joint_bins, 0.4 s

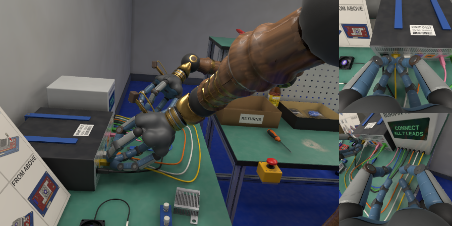R joints 98 43 -90 100 85 -57 109, 672 -433 60, 63 54 -56, -18 -59 -78, 36, tips 0 -28 179, 28 0 179, 0 27 179, -27 0 179. L joints 6 85 -123 94 -155 69 70, 782 -111 59, 78 -5 -62, 39 -73 56, 8, tips 0 12 178, 12 0 177, 0 -15 179, -15 -1 179. Torso joints 342. Camera 745 492 454, -15 -91 -39, -99 13 8

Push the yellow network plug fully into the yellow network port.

129 128 128 129 128 128 128 47 128 128 128 128 128 128 128 128 128 128 128 128 128 128 128 132 127 132 129 11 128 132 130 133 128 130 128 123 130 123 128 130 128
